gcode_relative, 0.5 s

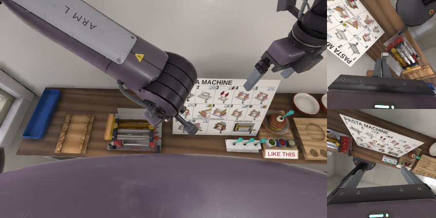R 377 -279 437, 0 0 -100, 34 -94 0, 110. L 345 -4 302, 32 1 -95, -64 74 -21, 3. Base. Head 0 63. Camera 119 -2 772, 45 0 -89, 0 -100 0

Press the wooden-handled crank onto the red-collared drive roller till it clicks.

T1 G91 G1 X0.0 Y-0.1 Z0.0
T2 G91 G1 X-15.0 Y-19.7 Z-38.7 A6.4 B-0.5 C-19.2 S0.2
